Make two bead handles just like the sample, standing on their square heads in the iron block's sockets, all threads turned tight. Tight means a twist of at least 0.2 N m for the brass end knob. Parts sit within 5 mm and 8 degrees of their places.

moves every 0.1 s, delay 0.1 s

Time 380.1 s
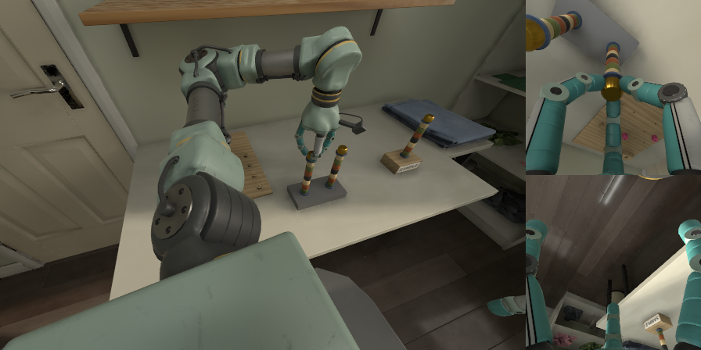C546 R601581261500600500462500593142t500418647i571541647m429541647e606515191 L534589355500600500469500405020t500516646i516491646m483490646e466543369 E567546

L499498499501558500500
hold
Li486506493
hold
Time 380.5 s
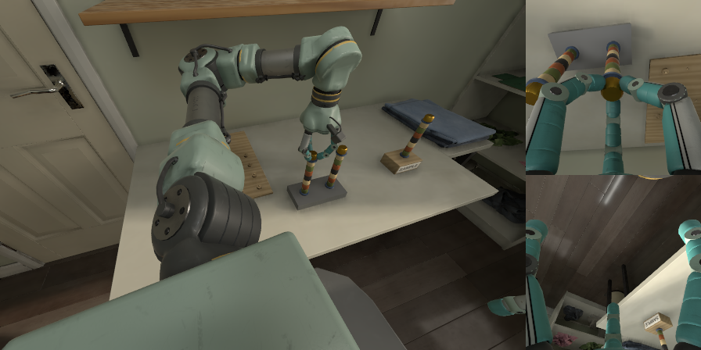C546 R601581261500600500462500593142t500418647i571541647m429541647e606515191 L534589355500600500423501436020t500516646i516491646m483490646e466542369 E567546

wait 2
Lt500494497i489504495m512505494
Lt500498499i496501498m504502498
Lt500501500i501500500m499500500
Lt500502500i502499500m498499500
Lt500503500i503499500m498498500
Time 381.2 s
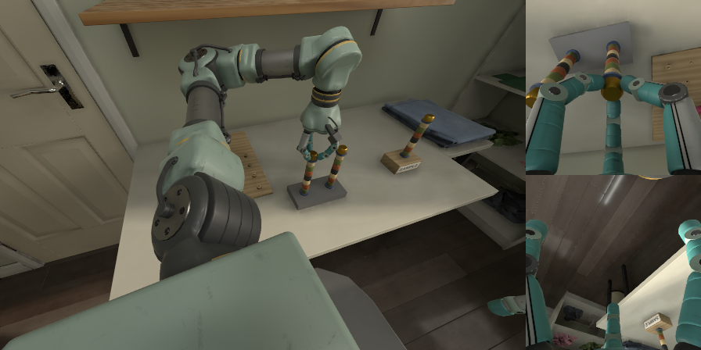C546 R601581261500600500462500593142t500418647i571541647m429541647e606515191 L534589355500600500420501439024t500518646i518490646m481490647e466542369 E567546

Lt500504500i503498500m497498500
L500499498t500504500i502499500m498499500
Lt500503500
L499499498500497500500t500502500
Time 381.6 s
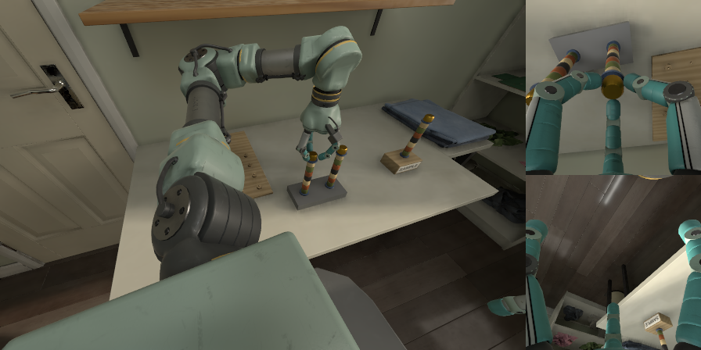C546 R601581261500600500462500593142t500418647i571541647m429541647e606515191 L534589355500600501420501439030t500522646i520488646m479488647e466542369 E567546

L499499499500477500500
L499498499500455500500
L499498499500435500500
L499498499500425500500i501500500
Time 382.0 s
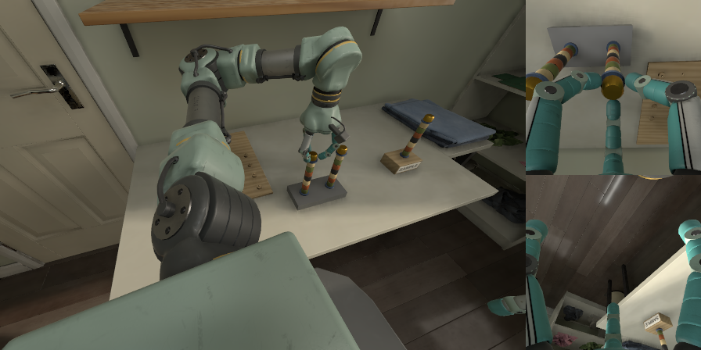C546 R601581261500600500462500593142t500418647i571541647m429541647e606515191 L534589355500600500438500422031t500524646i520488646m479488647e466543369 E567546

L500498499500421500500e502501501
L500499499500420499500
L500499498500420499500
L499499498500419499500
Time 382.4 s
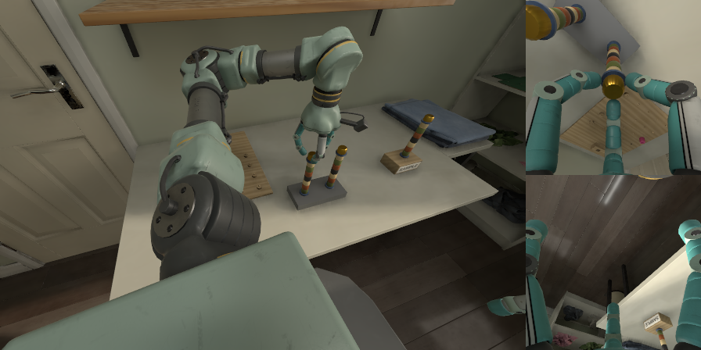C546 R601581261500600500462500593142t500418647i571541647m429541647e606515191 L534589355500600500513500401032t500524646i521488646m479488647e466543369 E567546

L499498498500419500500t500501500
L499498499500419500500e502499500
L499498499500419500500
L500498499500419499500
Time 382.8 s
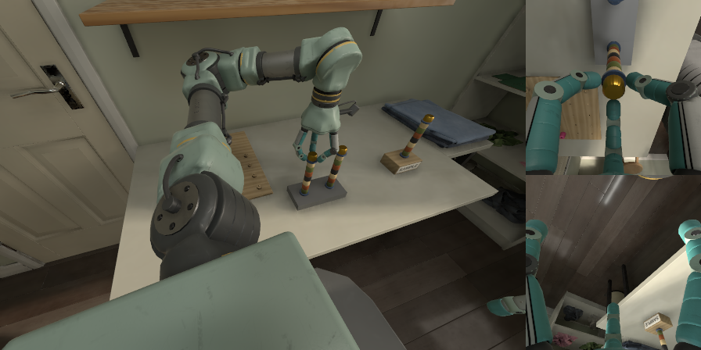C546 R601581261500600500462500593142t500418647i571541647m429541647e606515191 L534589355500600500588500452032t500525646i521488646m479488647e466544369 E567546

L499498498500419500500
L499499498500419500500
L499499499500420500500
L500499499500420500500
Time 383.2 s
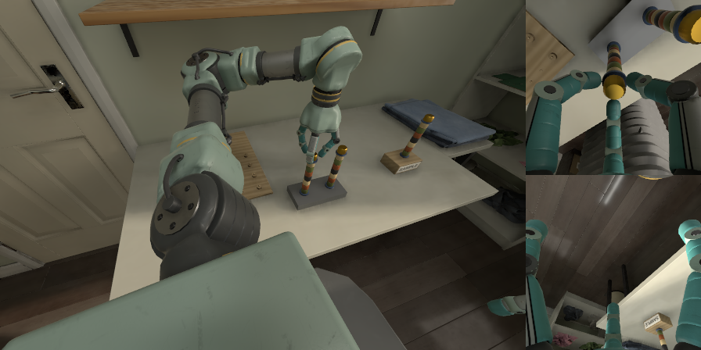C546 R601581261500600500462500593142t500418647i571541647m429541647e606515191 L534589355500600500597500523032t500525646i521488646m479488647e466544369 E567546

L500498499500420500500
L500498499500419500500
L499498499500419500500e503500500
L499498499500419500500
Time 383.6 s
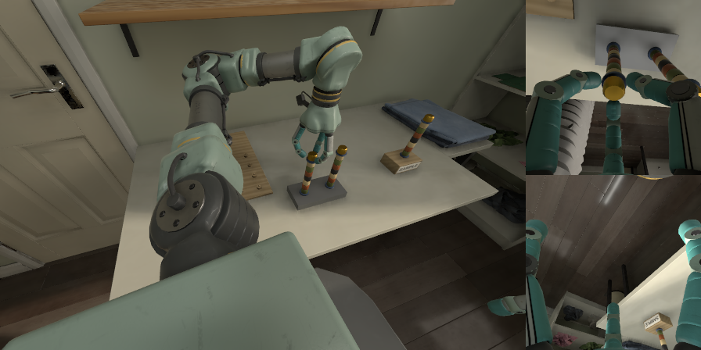C546 R601581261500600500462500593142t500418647i571541647m429541647e606515191 L534589355500600500549500587032t500525646i521488646m479488647e467546369 E567546

L499498498500419500500
L499499498500419500500
L500499498500419500500
L500499499500419500500
